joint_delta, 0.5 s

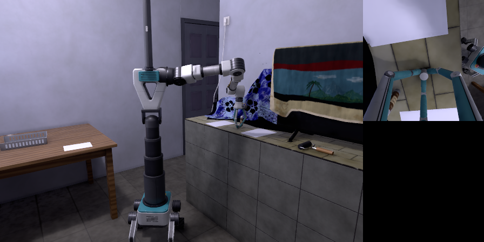R joints 54 109 -84 111 90 -59 -84, 260 -665 922, 0 0 -100, 4 100 0, 18, tips 0 -14 199, 13 9 199, -14 8 199. Torso joints 450. Base. Camera -1641 -315 1403, 97 6 -22, 5 -100 -2

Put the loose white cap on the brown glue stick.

R544520610493554354476485t500515495i480488492m520488491 B500500500
